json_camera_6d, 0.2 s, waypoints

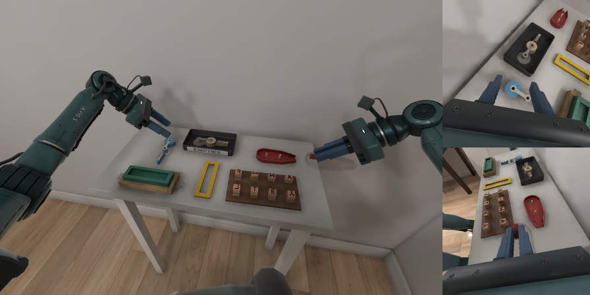R 260 18 522, -77 37 51, 18 -64 75, 11. L -180 -64 646, 66 48 58, 20 63 -75, 55. Base. Head 12 41. Camera 440, 0 -76 -65
{"right": {"position": [0.260, 0.018, 0.522], "rotation": [-0.605, -0.674, -0.425, 0.184, -0.637, 0.748], "gripper": 0.011}, "left": {"position": [-0.180, -0.064, 0.646], "rotation": [0.724, -0.613, -0.316, 0.205, 0.629, -0.750], "gripper": 0.055}, "base": [0.000, 0.000, 0.000], "head": [0.214, 0.707]}

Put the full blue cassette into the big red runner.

{"right": {"position": [0.260, 0.018, 0.523], "rotation": [-0.602, -0.678, -0.421, 0.190, -0.634, 0.749], "gripper": 0.000}, "left": {"position": [-0.186, -0.062, 0.647], "rotation": [0.725, -0.612, -0.315, 0.205, 0.629, -0.750], "gripper": 0.055}, "base": [0.000, 0.000, 0.000], "head": [0.213, 0.707]}
